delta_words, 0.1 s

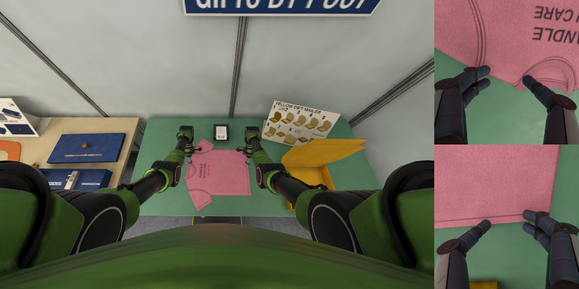R 207 954 399, 0 100 0, 1 0 100, 50, tips 0 -34 146, 12 33 146, -12 33 146. L -182 954 404, 0 100 0, -1 0 -100, 50, tips 0 34 146, 12 -34 146, -12 -34 146. Base. Head 0 62. Camera 993, 0 88 47, 100 0 0

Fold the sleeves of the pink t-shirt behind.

R left 1 down 14 away 2 tipaway 0 open 1t500500500i500500500m500500500 L down 14 away 2 open 1t500500500i500500500m500500500
